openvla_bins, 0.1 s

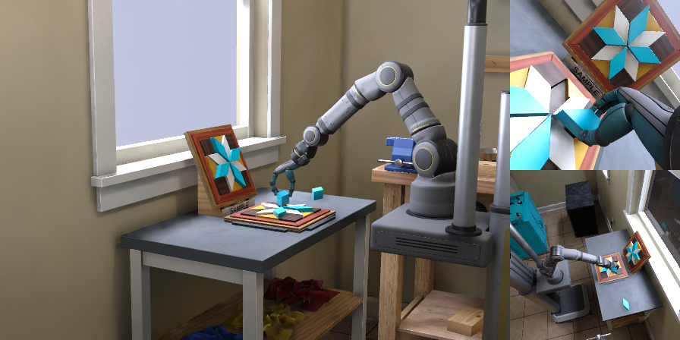R 90 73 2228, 0 98 17, -88 -8 47, 35, tips 13 14 105, 18 62 105, 4 62 105. Base. Camera 527, 1 -99 -17

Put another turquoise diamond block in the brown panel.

128 129 127 128 128 128 65 128 128 128 128 128 128 128 128 128 128 128 128
